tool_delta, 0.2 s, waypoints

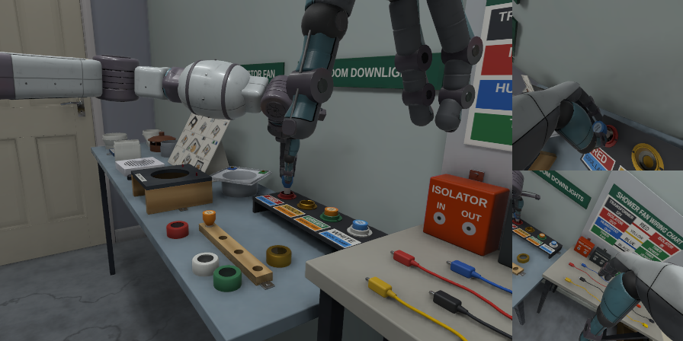R 93 23 276, 0 100 0, 86 0 50, 119, tips 21 -14 152, 30 130 154, 6 130 155. L 94 264 967, 1 100 2, -11 2 -99, 25, tips 22 -33 153, 30 -78 154, 5 -78 154. Base. Camera 379, 0 25 97, 100 -1 0

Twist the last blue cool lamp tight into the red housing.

R500500500t500500500 L500500518501500500485t501493499i500504499m500503499
